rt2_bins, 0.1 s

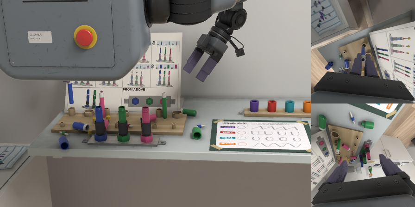R 467 -215 199, -30 54 -79, -88 -48 0, 94. L 545 227 153, 1 1 -100, 87 -50 1, 14. Base. Camera -1018 -364 621, 93 17 -33, 17 -98 -4

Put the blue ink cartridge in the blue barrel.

0 128 128 128 128 128 128 0 116 118 136 127 128 116 229 128 128 128
